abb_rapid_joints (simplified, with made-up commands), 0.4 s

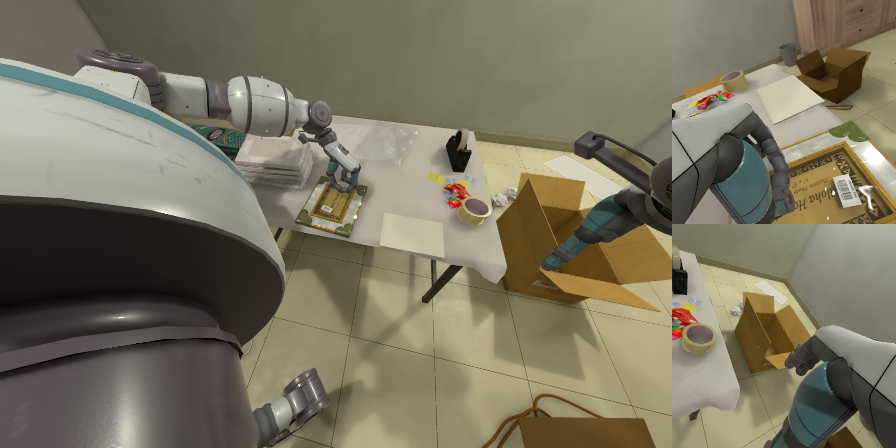R joints 113 27 -73 120 -132 103 -99, 679 52 282, 0 0 -100, 100 0 0, 119, tips 21 -14 152, 30 130 154, 6 130 155. L joints -20 81 34 97 126 -58 -60, 503 565 50, -19 -19 -96, -68 73 -1, 0, tips 24 -48 133, 28 -64 135, 9 -55 79. Torso joints 288. Camera 211 66 610, 29 54 -79, 88 -47 0
T_ROB_R: MoveAbsJ [113.1,26.6,-72.6,119.6,-132.5,102.7,-99.1], v10, fine, tool0;
T_ROB_R: g_MoveTo 119.0;
T_ROB_R: Set_thumb [21.3,-13.5,151.9];
T_ROB_R: Set_index [30.0,129.6,153.6];
T_ROB_R: Set_middle [5.7,130.2,154.5];
T_ROB_L: MoveAbsJ [-20.0,81.4,33.9,96.9,125.9,-57.6,-60.2], v10, fine, tool0;
T_ROB_L: g_MoveTo 0.0;
T_ROB_L: Set_thumb [24.3,-47.7,133.1];
T_ROB_L: Set_index [28.2,-64.3,135.2];
T_ROB_L: Set_middle [8.7,-55.5,79.5];
Set_torso [288.2];

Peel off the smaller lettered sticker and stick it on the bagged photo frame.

T_ROB_L: MoveAbsJ [-20.2,81.6,33.8,96.0,126.1,-58.0,-61.0], v30, fine, tool0;
T_ROB_L: g_MoveTo 0.1;
T_ROB_L: Set_thumb [24.3,-51.2,131.6];
T_ROB_L: Set_index [28.3,-62.3,134.2];
T_ROB_L: Set_middle [8.7,-55.5,81.1];
